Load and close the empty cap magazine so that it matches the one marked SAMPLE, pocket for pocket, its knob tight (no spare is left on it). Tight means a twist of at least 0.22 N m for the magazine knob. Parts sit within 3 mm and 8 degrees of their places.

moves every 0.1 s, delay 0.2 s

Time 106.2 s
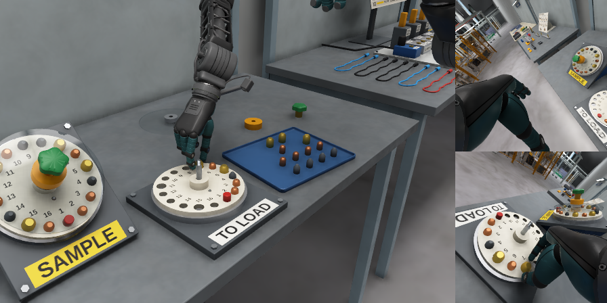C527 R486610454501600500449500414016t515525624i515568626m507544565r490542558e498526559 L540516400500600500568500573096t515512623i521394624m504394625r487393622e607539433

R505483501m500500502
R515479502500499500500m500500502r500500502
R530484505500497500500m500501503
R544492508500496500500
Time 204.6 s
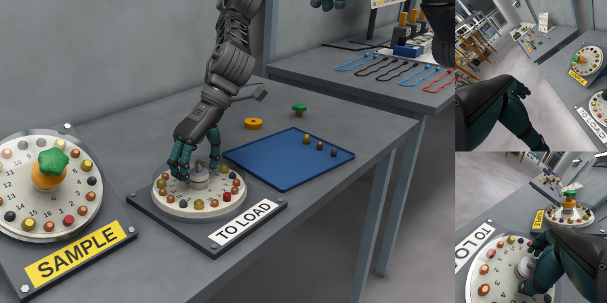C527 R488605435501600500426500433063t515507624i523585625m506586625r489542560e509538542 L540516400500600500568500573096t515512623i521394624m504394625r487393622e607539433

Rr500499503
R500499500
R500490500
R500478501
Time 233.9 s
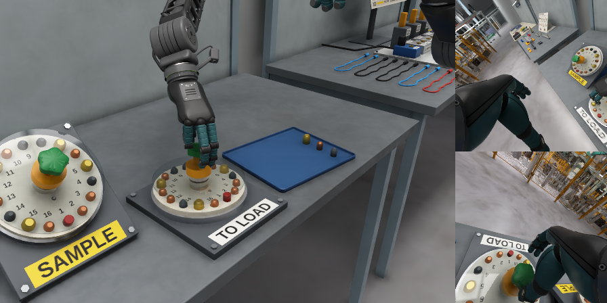C527 R489592429500600499537499407070t511499624i524585625m506585625r490540566e488516536 L539516400500600500568500573096t515512623i521394624m504394625r487393622e607539433

Rt506510501
Rt504511501
Rt504513500
Rt503514500
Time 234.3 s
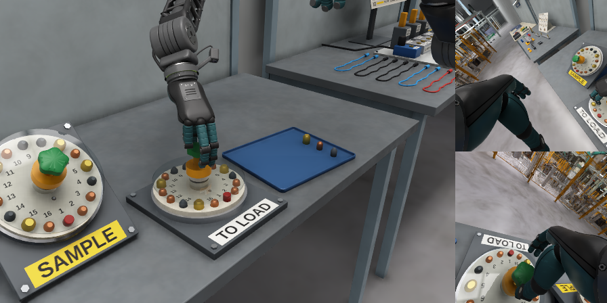C527 R489592430500600500536499407069t517501624i524585625m506585625r490540566e488516536 L539516400500600500568500573096t515512623i521394624m504394625r487393622e607539433

Rt502515500
Rt502515500
Rt502516500
R504500495t501517500
R507500495t501518499
R511500496t501519499
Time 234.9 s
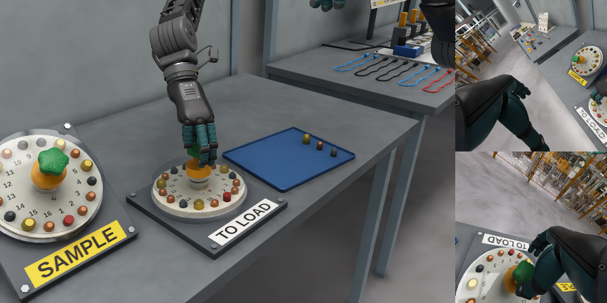C527 R489592430500600500536500407066t517504624i524585625m506585625r490540566e488516536 L539516400500600500568500573096t515512623i521394624m504394625r487393622e607539433

R515500495t502520499
R516499492t503521499
R514499488t502523499e500499492
R510499485t499524499e501500489
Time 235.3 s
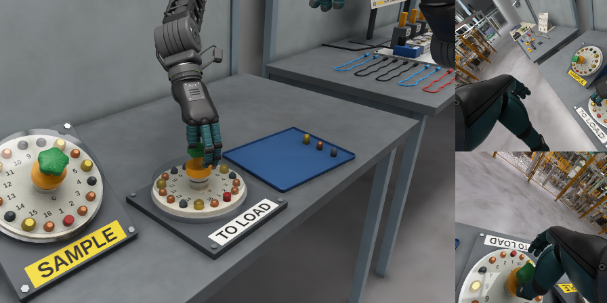C527 R491593431500600500536500407067t517503624i524585625m506585625r490540566e488516537 L539516400500600500568500573096t515512623i521394624m504394625r487393622e607539433

R503499484t494521499
R498499486t491513499
R494499489t491502499
R492500492t492495500
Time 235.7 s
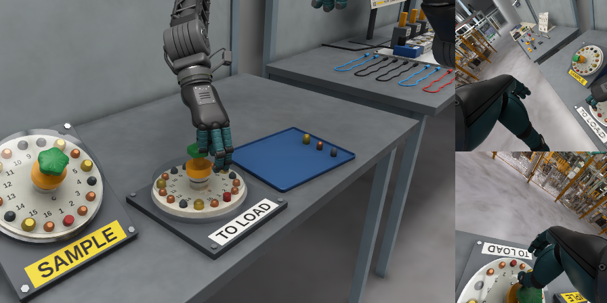C527 R496593426501600500536499407044t521526623i524585625m506585625r490540566e488517533 L540516399500600500568500573096t515512623i521394624m504394625r487393622e608539434

R490500494t493490501
R489500497t494487501
R488501501t496485501
R488502505t497483501
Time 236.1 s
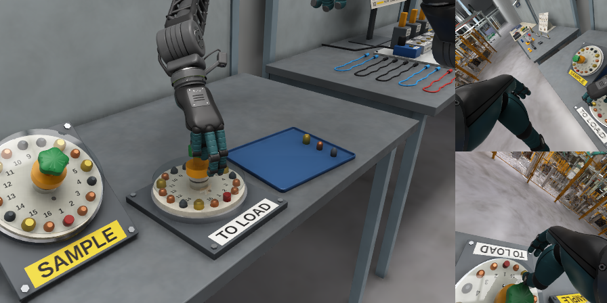C527 R493592422501600499536499407044t514525623i524585625m506585625r490540566e489517529 L540516399500600500568500573096t515512623i521394624m504394625r487393622e607539433

R489502509t499481501
R492503513501500500500t502480501
R497504515t505481500
R502503515t508484500
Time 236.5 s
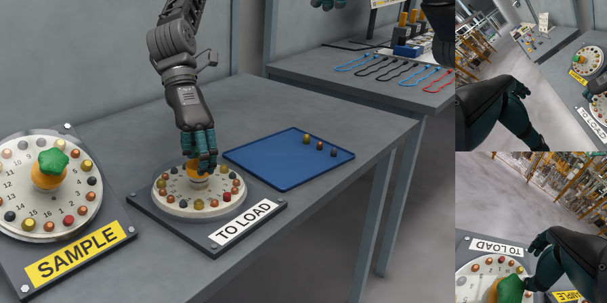C527 R488592422500600499537499407053t508517624i524585625m506585625r490540566e489517529 L539516399500600500568500573096t515512623i521394624m504394625r487393622e607539433

R507503513t511490500
R509502510t512497500
R511501507t511502501
R513501504t509505501
